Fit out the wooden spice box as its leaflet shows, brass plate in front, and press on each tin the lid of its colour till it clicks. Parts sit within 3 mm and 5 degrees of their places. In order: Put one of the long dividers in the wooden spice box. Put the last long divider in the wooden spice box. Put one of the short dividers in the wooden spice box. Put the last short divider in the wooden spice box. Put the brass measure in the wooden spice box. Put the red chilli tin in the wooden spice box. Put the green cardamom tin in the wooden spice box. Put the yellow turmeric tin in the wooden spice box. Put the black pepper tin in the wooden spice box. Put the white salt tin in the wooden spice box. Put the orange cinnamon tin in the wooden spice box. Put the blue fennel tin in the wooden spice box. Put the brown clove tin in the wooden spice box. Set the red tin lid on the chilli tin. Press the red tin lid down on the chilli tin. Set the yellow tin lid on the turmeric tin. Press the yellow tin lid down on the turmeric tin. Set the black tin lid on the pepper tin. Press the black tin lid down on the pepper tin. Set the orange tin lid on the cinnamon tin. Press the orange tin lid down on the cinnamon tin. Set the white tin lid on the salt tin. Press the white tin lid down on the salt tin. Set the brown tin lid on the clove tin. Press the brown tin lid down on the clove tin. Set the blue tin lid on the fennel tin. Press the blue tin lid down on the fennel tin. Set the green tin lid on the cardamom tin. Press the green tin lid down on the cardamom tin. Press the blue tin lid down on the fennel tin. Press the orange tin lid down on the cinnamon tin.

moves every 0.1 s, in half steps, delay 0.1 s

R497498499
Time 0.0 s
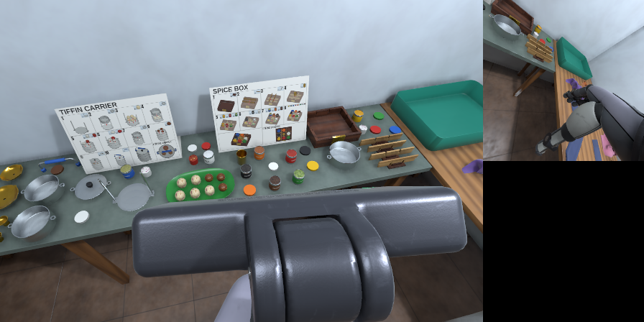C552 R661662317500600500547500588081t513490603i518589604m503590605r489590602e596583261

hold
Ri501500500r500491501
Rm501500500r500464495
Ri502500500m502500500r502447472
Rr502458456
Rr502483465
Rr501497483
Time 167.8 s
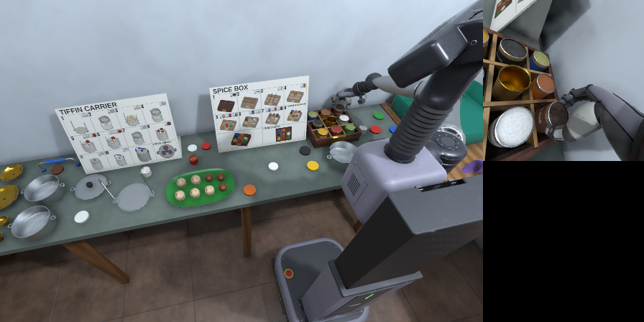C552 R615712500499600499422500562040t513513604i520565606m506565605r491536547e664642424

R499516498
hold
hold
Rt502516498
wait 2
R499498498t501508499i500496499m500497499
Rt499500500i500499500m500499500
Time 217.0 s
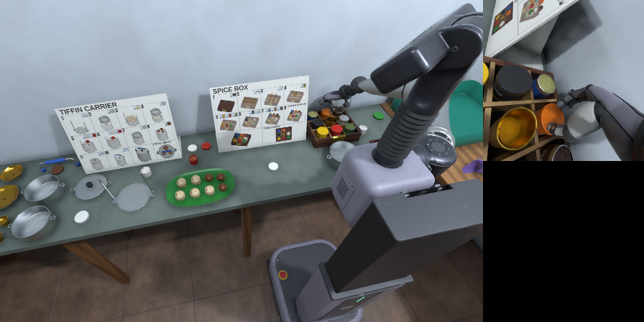C552 R598711496499600501422499562028t513519604i520559605m505559605r492533555e653640424

hold
hold
R502518499
R502506499
R502492499
R499478496t499495501i499506501m500506501e512486492
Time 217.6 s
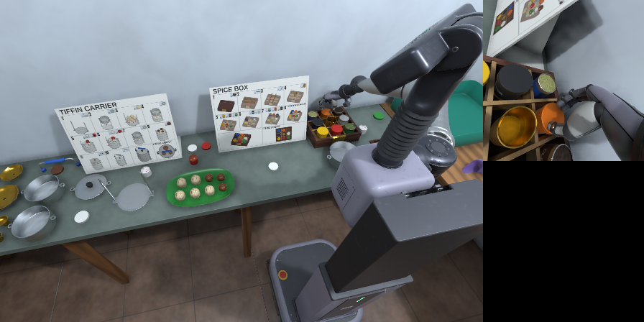C552 R599711496500600500422500562028t513520604i520560605m505560605r492533555e652640424

R494454480500508500500t499485500i499516500m500516500e519466489
R486430461502516499500t500485500i500513500m500516500e528444481
R477422431502528499500m500508499
R468422408500536500500t501495500i501501500
R459430395500542500500
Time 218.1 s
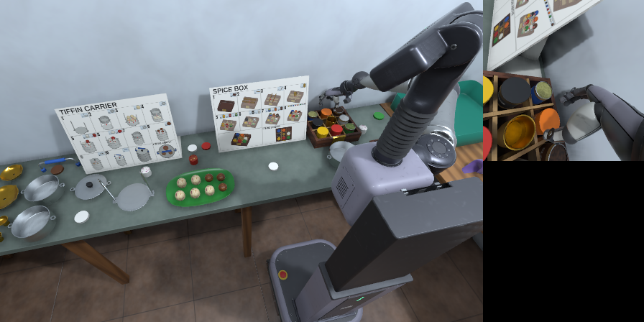C552 R598704492501600499425501566055t512507605i519574606m506575606r492533555e656631421

R449436394500546500500e505410468
R435446404500548500500
R418456418500548500500
R397470437500548500500
R383484449500548500500
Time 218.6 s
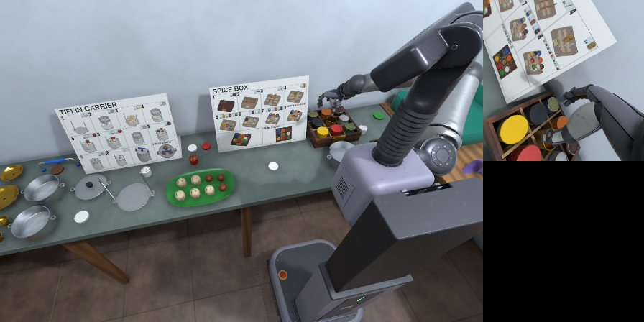C552 R586689471501600499451501587059t513503605i520574606m506575605r492533555e656614416

R374492453500548500500
R377498451500546500500e372486536
R388498446501542502500e380492526
R406500443501536502500e392496516
R427500446501530502500e411496508
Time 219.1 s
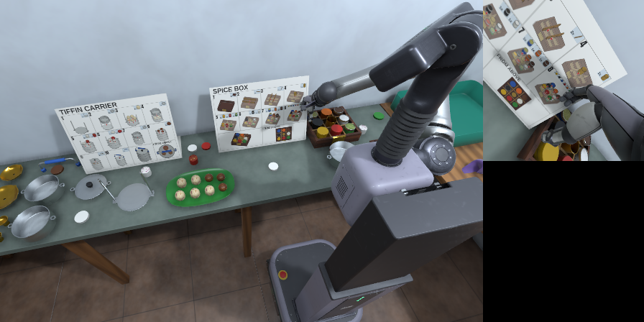C552 R565687462501600499479501598059t513503605i520574606m506575605r492533555e632608423

R445500455500522500500e431498501
R465498470500514500500
hold
hold
hold
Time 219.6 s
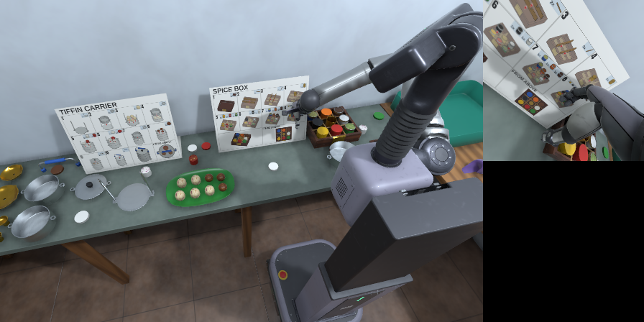C552 R551687452501600499497501600059t513503605i520574606m506575605r492533555e619608424

R501500497
hold
hold
B500501500
B500505500
B499510500
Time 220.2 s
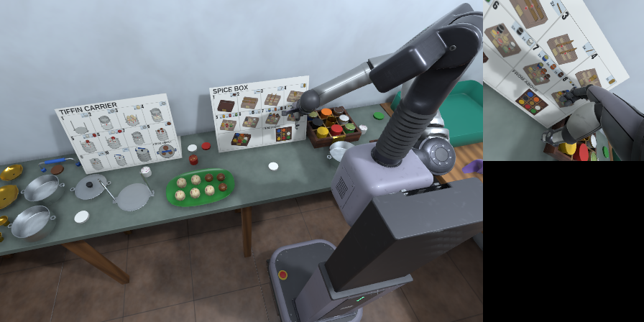C552 R551687452501600499497501600059t513503605i520574606m506575605r492533555e619608424

B499516500
B499522500
R496498498 B499528500
B498533500
B498537500
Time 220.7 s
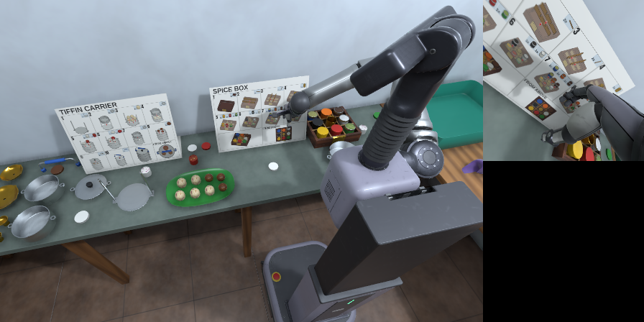C552 R541687450501600499497501600059t513503605i520574606m506575605r492533555e610608422

B497542500
B497547500
B497552500
B497556499
B497560499
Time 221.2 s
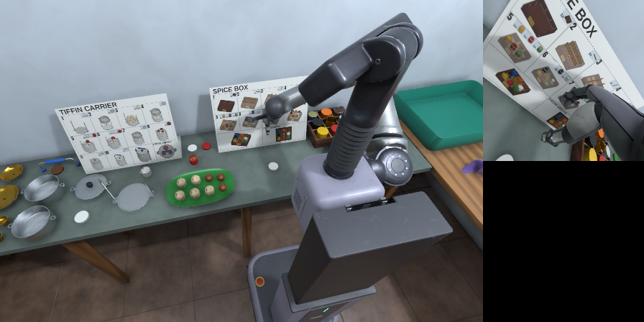C552 R521687444501600499497501600059t513503605i520574606m506575605r492533555e588608416

B496563500
B496566500
B496569500
B496572500
B496575500
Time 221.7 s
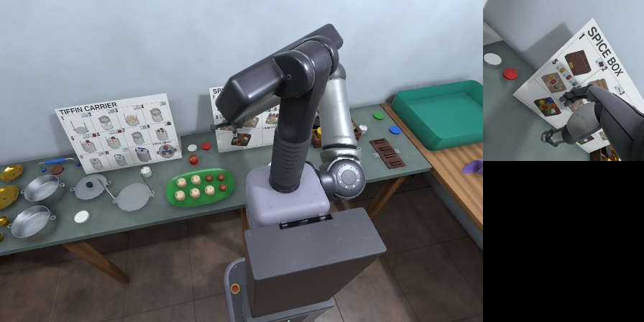C552 R486687435501600499497501600059t513503605i520574606m506575605r492533555e557608408

B496577500
B496578500
B495578500
B495579500
B495579499
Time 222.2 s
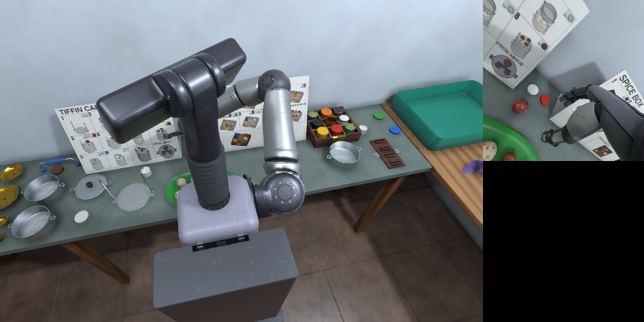C552 R448687425501600499497501600059t513503605i520574606m506575605r492533555e519608398

B496579499
B496578500
B496577500
B495576500
B496574500
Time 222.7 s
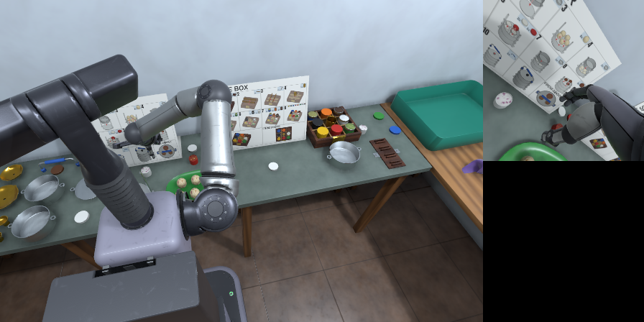C552 R412687416501600499497501600059t513503605i520574606m506575605r492533555e480608388

B496572500
B496569500
B496566500
B496563500
B497559500
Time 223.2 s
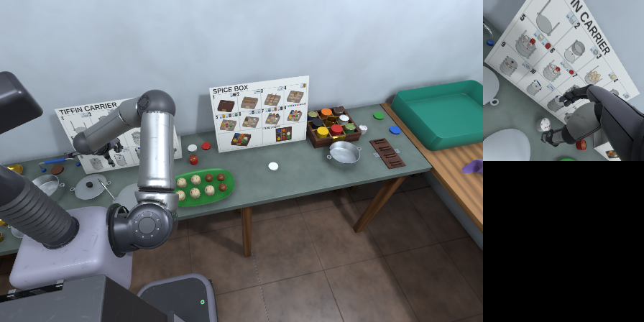C552 R374687406501600499497501600059t513503605i520574606m506575605r492533555e445608378

B497555500
B497551500
B497547499
B498542499
B498536500
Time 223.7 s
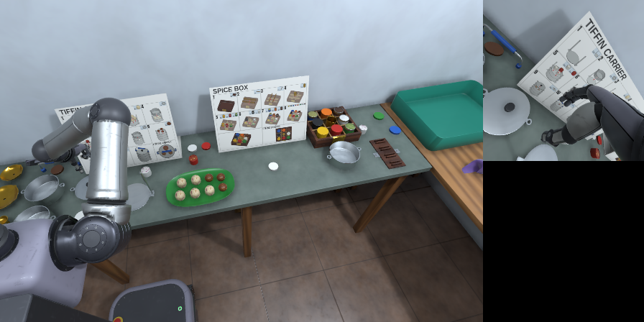C552 R348687399501600499498501600059t513503605i520574606m506575605r492533555e418608371

B498531500
B499526500
B499521500
B499515500
B499510500
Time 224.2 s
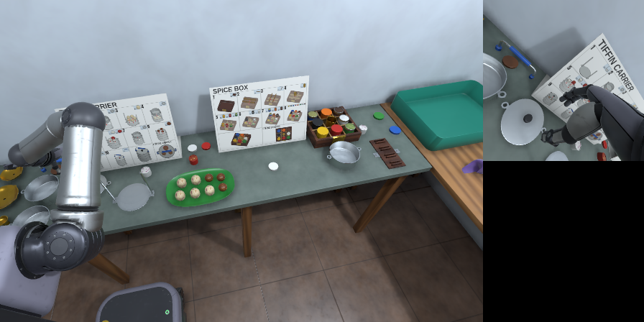C552 R335687396501600499498501600059t513503605i520574606m506575605r492533555e403608368

hold
hold
hold
hold
hold
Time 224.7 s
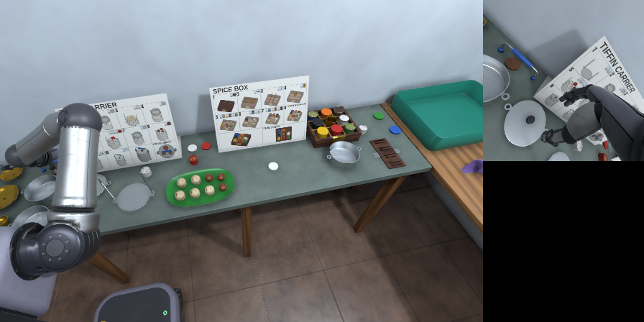C552 R333687396501600499498501600059t513503605i520574606m506575605r492533555e400608367

hold
R504518481
R508538463
R512562436
R515576419
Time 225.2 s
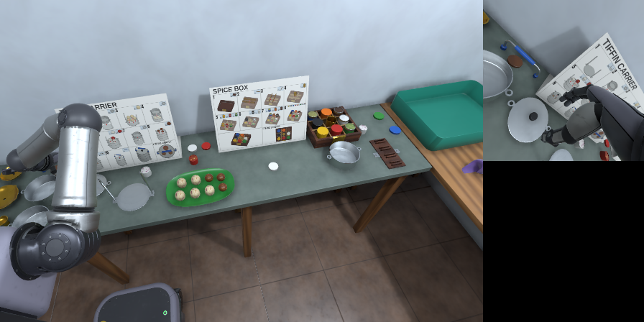C552 R334691392501600499498501600059t513503605i520574606m506575605r492533555e400608367

R517586408e470538516
R517590408
R516584414
R515574422
R511560434
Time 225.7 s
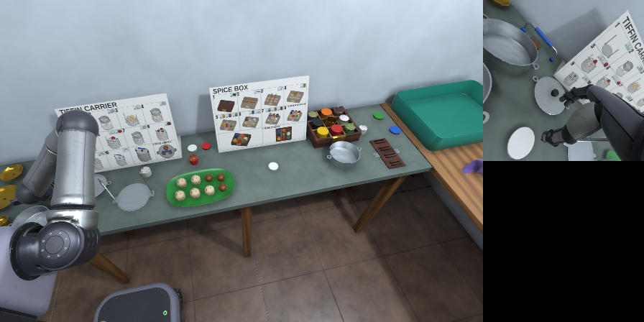C552 R337707377501600499498501600059t513503605i520574606m506575605r492533555e394615370

R508548448
R505530468
R503514483
hold
R501500497
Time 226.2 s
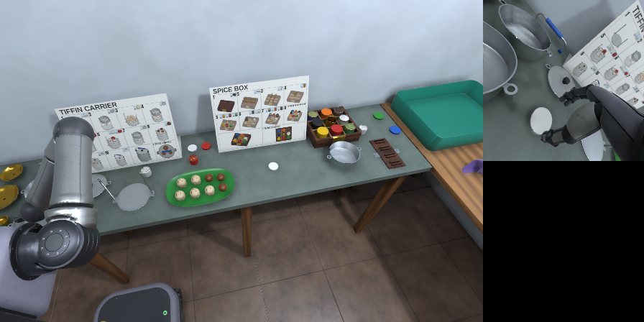C552 R339716367501600499498501600059t513503605i520574606m506575605r492533555e387622371

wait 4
R500500500
hold
hold
R500516500
R500532500
R499544498
R499546498501500502500
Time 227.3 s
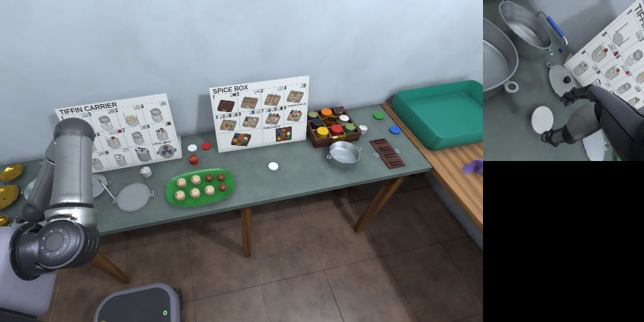C552 R339718367501600499497501600059t513503605i520574606m506575605r492533555e387623371

R499546498
R500544500t500503500i500497500m500496501
R500532500m500495501
R500518500t500503500i500496500m500495500
R499506498t500503500i500496500m500494500
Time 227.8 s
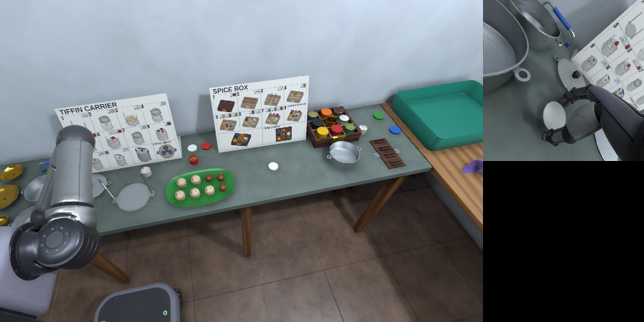C552 R339727367500600499497501600055t513505605i520573606m506573606r492533555e384630372

Rt500503500i500496500m500495500
Rt500504500i500496500m500495500
Rt500499500i500495500m500494500
Ri499500500m500497500
Rt500504499i499499499m500498499
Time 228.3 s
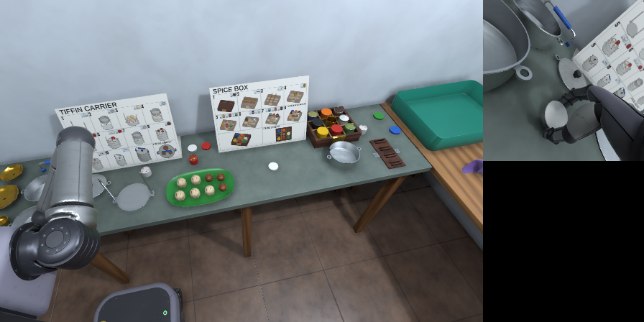C552 R339728367500600500498500600047t513507605i520567606m506567606r492533555e383631372

Rt501511499i499498499m500498499r500501498
Rt501512499i500496499m499496499r500500497
Ri500493499m499494499
Rm500493499r500500498
R500492500t500510499r500500498
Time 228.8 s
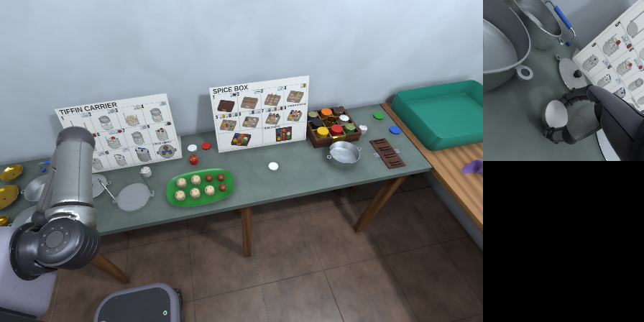C552 R339729367500600500497500600045t513509604i520567605m505567605r492534553e383631372

R500478500r500500498
R506464515500508500500e523476501
R518456544500520500500i499494500m500495499r500500498e541470503
R532454572500534500500
R540452591500544500500
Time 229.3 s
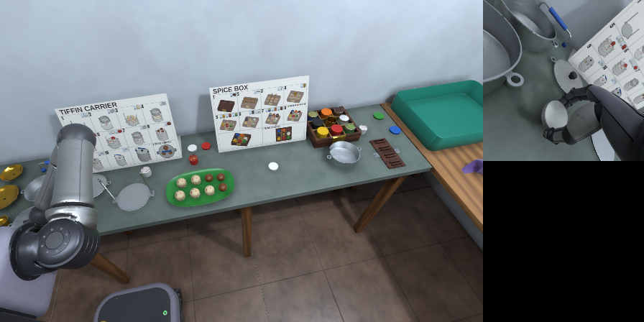C552 R340725368500600500499500600045t513508604i520566605m506566605r492534550e386628372

R545450598500548500500r500501498
R547450597502550499500
R550448592502550499500
R558448584502550499500e553476496
R570450578500548500500r500501500e562480494
